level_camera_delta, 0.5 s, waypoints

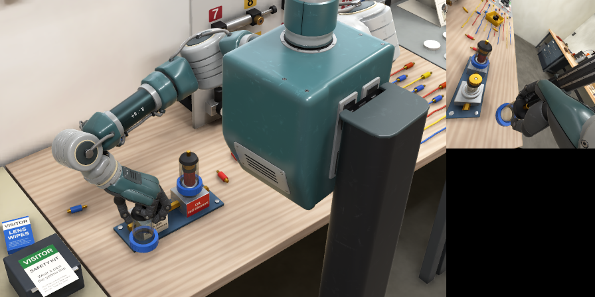R -154 976 987, 0 100 0, 98 0 18, 36, tips 14 20 124, 24 71 125, 6 71 125, -10 43 56, -22 42 51. Base. Camera 1136, 0 63 78, 100 -1 0

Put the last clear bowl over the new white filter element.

R495423583500408499485t503527493i498486497m500488496r500500500l501500500 B500500500
